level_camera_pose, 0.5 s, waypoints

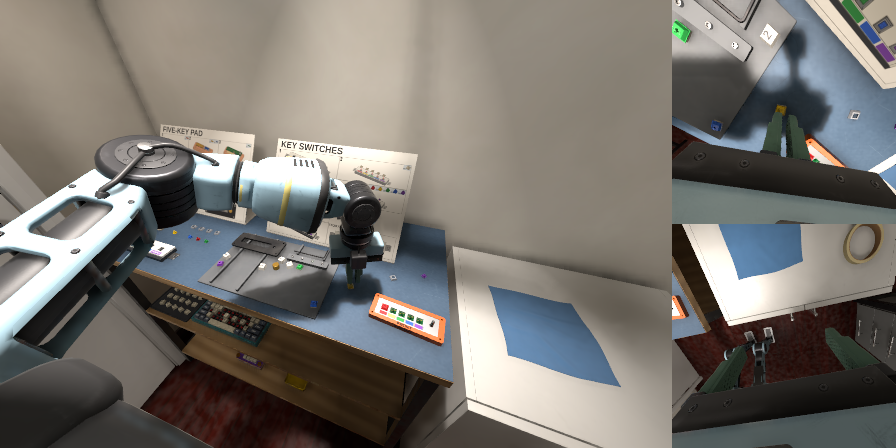R 454 269 80, 0 100 0, 95 0 -32, 110. L 43 429 358, 0 100 0, 100 0 10, 8. Base. Camera 469, 0 60 80, 100 0 0
R613567270500600500595500468110 L511607340500600500600500510008 B500500500

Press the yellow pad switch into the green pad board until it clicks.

R614567270500600500595500468110 L509609341500600500599500516009 B499500500
